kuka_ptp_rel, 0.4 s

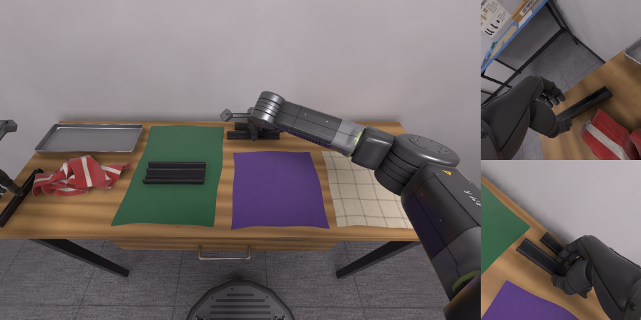R joints 71 19 -80 79 36 -67 62, 604 -42 855, 4 0 -100, 100 7 4, 19, tips 15 29 124, 21 63 125, 4 62 125, -13 61 121, -28 60 109. L joints 13 44 18 91 4 -100 64, 377 637 859, 0 0 -100, -4 -100 0, 36, tips 15 -21 124, 21 -72 125, 4 -73 126, -12 -72 122, -27 -75 109. Torso joints 294. Base. Head 0 50. Camera 88 2 1377, 61 0 -79, 0 -100 0

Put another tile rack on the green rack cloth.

R: PTP_REL {A1 1.22, A2 -3.30, A3 0.39, A4 4.70, A5 -0.90, A6 -7.01, A7 4.13}
R: GRIP(4.2)
L: PTP_REL {A1 -0.24, A2 -0.29, A3 -0.05, A4 -0.10, A5 -0.18, A6 0.36, A7 0.20}
L: GRIP(36.2)
